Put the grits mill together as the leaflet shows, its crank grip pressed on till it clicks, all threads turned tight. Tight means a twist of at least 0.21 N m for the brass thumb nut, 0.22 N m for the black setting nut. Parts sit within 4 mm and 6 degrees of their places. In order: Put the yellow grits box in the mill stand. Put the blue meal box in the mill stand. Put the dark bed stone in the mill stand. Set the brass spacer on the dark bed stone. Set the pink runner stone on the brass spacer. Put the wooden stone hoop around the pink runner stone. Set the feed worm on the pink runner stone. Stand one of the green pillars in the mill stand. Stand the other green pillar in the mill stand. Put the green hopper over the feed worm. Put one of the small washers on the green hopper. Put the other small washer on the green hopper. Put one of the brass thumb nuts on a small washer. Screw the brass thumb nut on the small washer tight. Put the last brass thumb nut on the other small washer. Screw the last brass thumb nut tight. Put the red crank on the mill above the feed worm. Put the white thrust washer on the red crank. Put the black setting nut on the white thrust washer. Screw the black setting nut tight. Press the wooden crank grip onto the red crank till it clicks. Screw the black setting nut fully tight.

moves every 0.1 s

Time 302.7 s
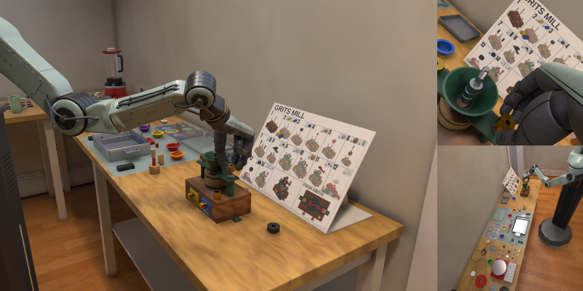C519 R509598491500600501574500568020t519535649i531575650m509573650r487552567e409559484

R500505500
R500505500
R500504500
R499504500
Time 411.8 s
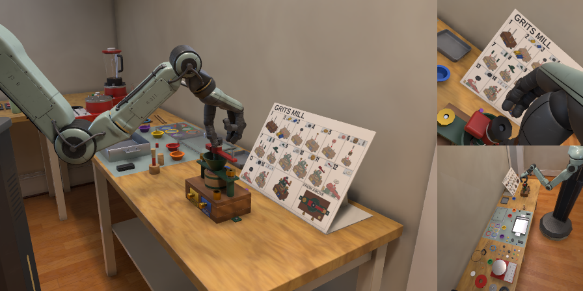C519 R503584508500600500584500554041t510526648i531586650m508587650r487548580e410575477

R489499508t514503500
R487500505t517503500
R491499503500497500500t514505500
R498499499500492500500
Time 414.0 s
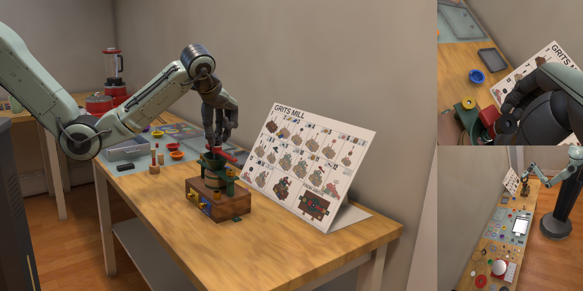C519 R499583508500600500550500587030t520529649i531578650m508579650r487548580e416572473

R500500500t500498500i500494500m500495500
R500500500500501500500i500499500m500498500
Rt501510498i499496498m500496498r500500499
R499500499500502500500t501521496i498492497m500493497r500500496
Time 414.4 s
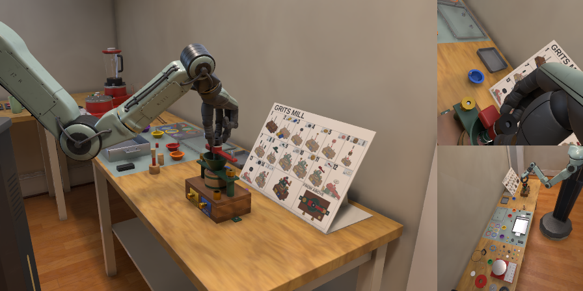C519 R499583508500600500551500586028t520530648i531576650m508577650r487548579e416572473

R499500499500507500500t502527493i498488496m499489495
R500499500500512500500t502524493r500500496
R501499500500515500500t503524493i498486496m499487495r500500497
R501499500500516500500i498487496r500500497
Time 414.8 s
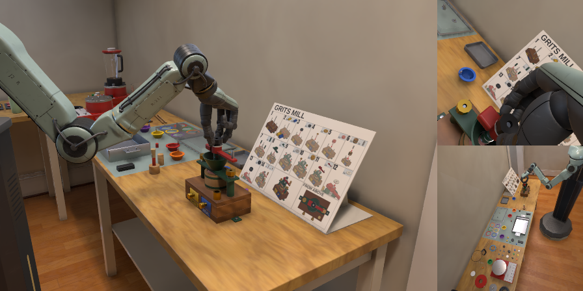C519 R499583508499600500565500576025t516532648i531574649m508577650r487549574e413574474

R501499499499516500500i498488497r500501497
R501499499499516500500
R501499499500516500500t508525493i498490497r500501497
R501500498500516500500
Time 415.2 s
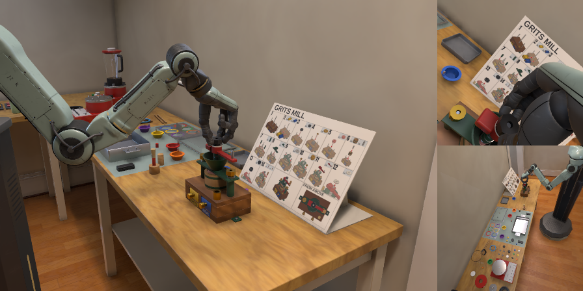C519 R499583508499600500581501559025t515532648i532573650m508578650r487550570e410576476

R500500498500516499500t510525493m500486494r500501497
R500499499499516499500
R500499499499516500500
R500500499500517500500t512525493i497490496m499485494r500501499
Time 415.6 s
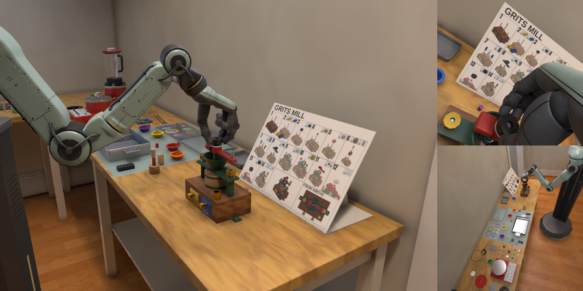C519 R499583508500600500592500539025t514532648i532573650m509578650r487551568e406577478

R500499498500517500500
R500499498499517500500
R500499498499517500500t514524493
R500499498500516500500
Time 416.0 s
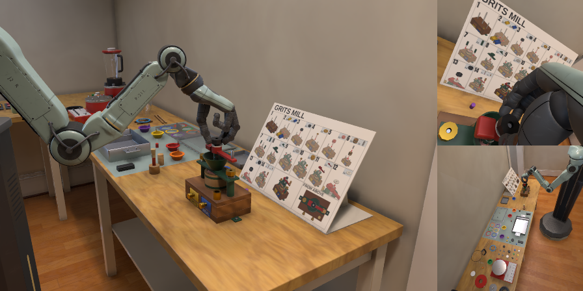C519 R499583509500600500599500516024t514532648i532572649m509579650r487551567e405578481

R500499497500511500500t515525493m499484494
hold
Rt516525493
hold
Rt517525493m499483493
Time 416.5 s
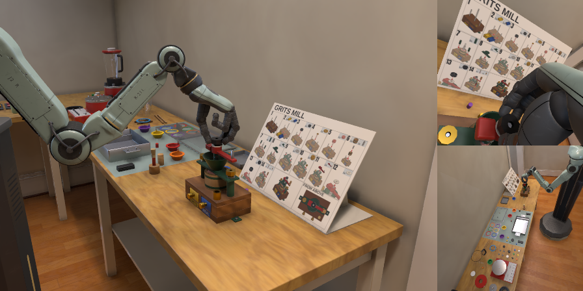C519 R499583508500600500599500511024t514533648i532572649m509579650r487551567e404578482

hold
R500500499500500500500t518525493
hold
hold
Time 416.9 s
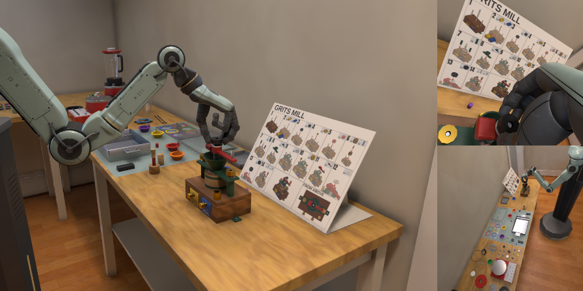C519 R499583508500600500599500512024t517532648i532573649m509579650r487551567e404578482

hold
R500500500500500500500
hold
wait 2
Rt514524493
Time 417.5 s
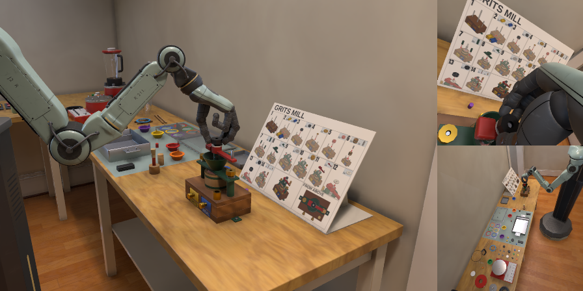C519 R499583508500600500599500514025t518532648i532573649m508579650r487551567e404578482

R500500498500503500500t507512497i498496498m499492497
R500499498500505501500t500499500i500501500m500499500
Rm500501500
R500500498500501500500
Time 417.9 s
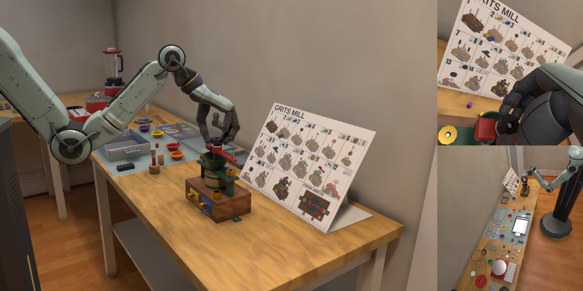C519 R499583508499600500599501510028t516530649i533574649m508580651r487551567e404578482

R500500498t501500500i500501500m500501500
R500500498500498500500t501499500m500501500
R500500498500491500500t501495500i499506500m500505500r500499501
R500500499500483500500t502494500i500511500m500505499r500498506
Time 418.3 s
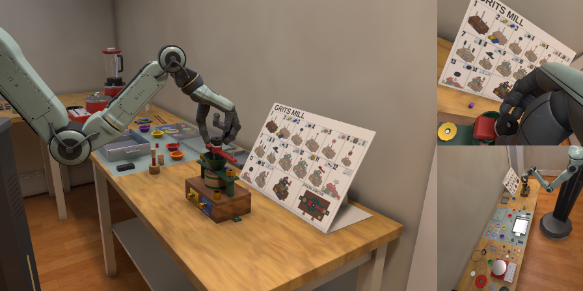C519 R499583508500600500598500520035t518527649i532579649m508584650r487551568e405578481

R500500499500480500500t502497500i499512500r500497508
R500500500500479500500t501501500i498506500r500498508
R500500500500479500500i498500500r500499506
R500499500500480500500r500500504
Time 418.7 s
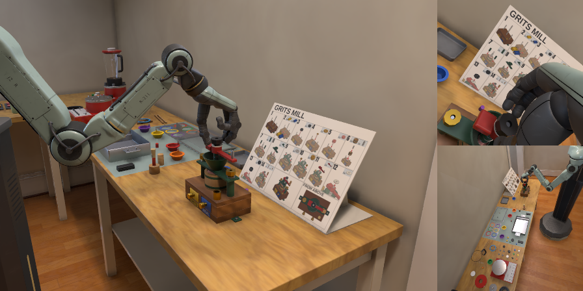C519 R499583508500600499587500550041t519526649i531587650m508586650r487548578e407577478

R500499500501480500500
R499500500501479501500
R499500499500480501500
R500500500500480500500
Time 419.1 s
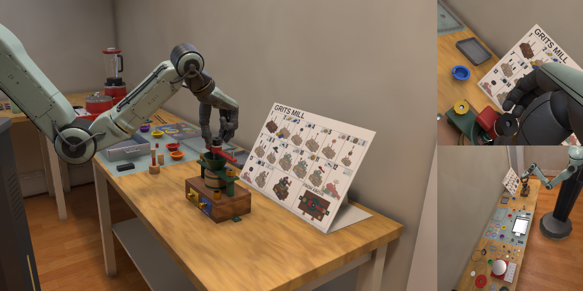C519 R499583508500600499567501574040t519526649i530586650m508586650r487548579e412574475

R500500500500480500500
R500499500500481500500t500501500m500499500
R500500500501488500500t500505500i500496500m500495500
R500500500
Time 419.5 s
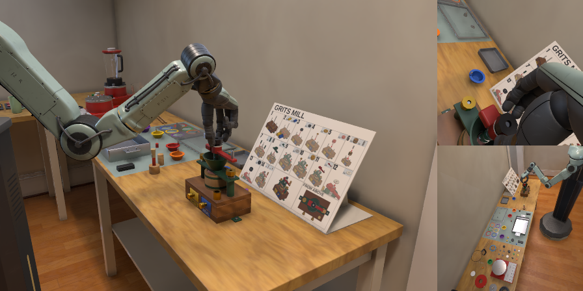C519 R499583508500600500549500587035t519529649i530584650m508583650r487548579e416571473

Rt500504500i500496500m500495500
R500500500500501501500t500499500i500496500m500495500
R500500500m500495500
R500500500500501500500i500496500m499500500
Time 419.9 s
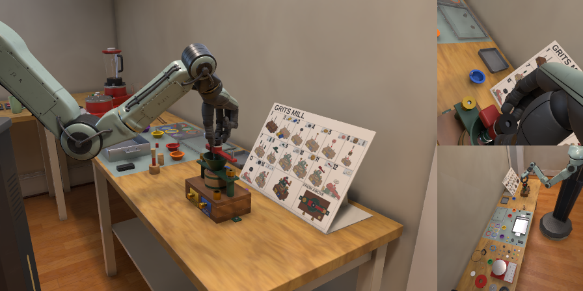C519 R499583508499600500549500587031t519529649i531579650m508578650r487548579e417571473

Ri500496500m500501500
Rt501504499i500499500m500498499
R499500500500501500500t501510498i499497499m500494498r500501498
R499500500500502500500t501512498i499496499m500493498r500500496
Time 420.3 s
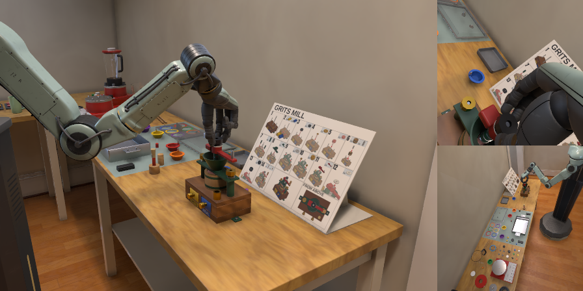C519 R499583508500600500551500586028t519531648i530578650m508577649r487549578e416572473

R500500500500506500500t501513497i499494498m500493498
R500499500500511500500t502515497i499493498m500492498r500500497
R500499500499513500500t502516496i499493498m499492497r500500497
R500500500500514500500t504517496i499492498m499491497r500500497
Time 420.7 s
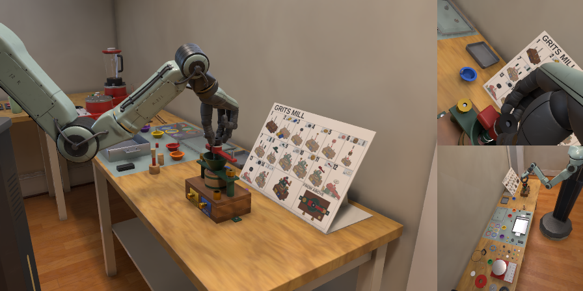C519 R499583508499600500564501577026t517532648i530577649m508577650r487549574e414573474

R500500500500514500500t505520495i499491498m499490496r500501497
R500499500500514500500t506522494i499490497m500489496r500501497
R500500500500514499500t508524493i498489497m500488495r500501497
R500500500499514499500r500501497
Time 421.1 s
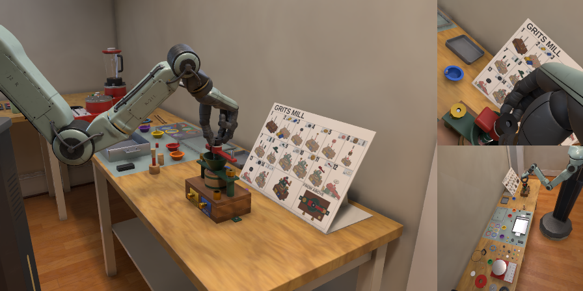C519 R499583508500600500578500562025t513533648i531576649m509577650r487550570e410576475

R500499500499514500500t511524493
R500499500500515500500i498491497m498487495r500501498
R500500500500515500500t514525493r500501499
R499499500500515500500
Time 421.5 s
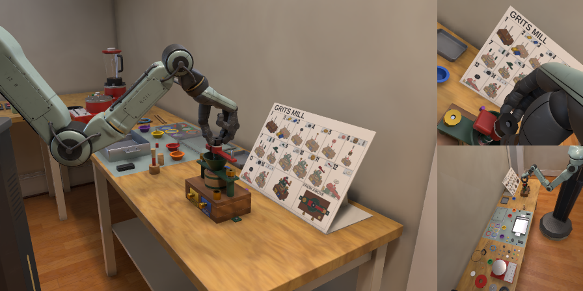C519 R499583508499600500589500545024t511533647i531575649m507577650r487551567e407577477

R499499500500515500500t517525493
R500500501499515500500
R499499501499515500500t519524493i497489497
R499499502500515500500
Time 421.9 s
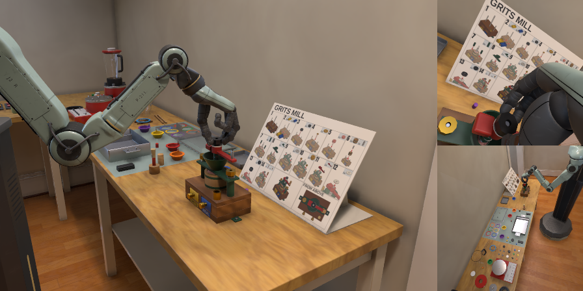C519 R499583507500600500597500526023t510534647i532576649m507575649r487551567e405578479

R500499502500515500500t521524493i497488496
R499499501499514500500t523525493
R499500501499510500500
R500500501500506500500
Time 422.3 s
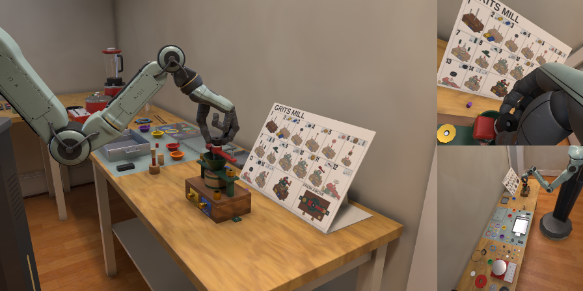C519 R499583508500600500599500511024t519533648i532576649m507576650r487551567e404578482

hold
hold
Rt510519495i497492498m500491497
Rt503507499i499497499m500497499
Rt500499500i500501500m500501500
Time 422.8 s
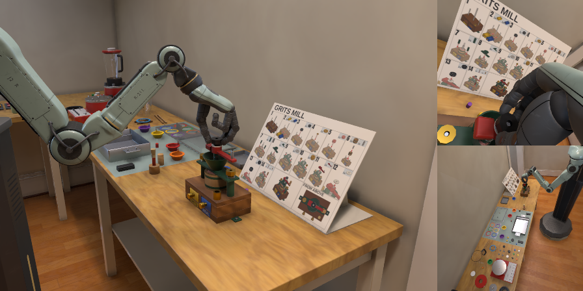C519 R499583508500600500599500510025t519532649i532576649m506577650r487551567e404578482

R500500500
Rt501500500i500501500
Rt501500500i500501500m500501500
Rt501498500i500503500m500503500
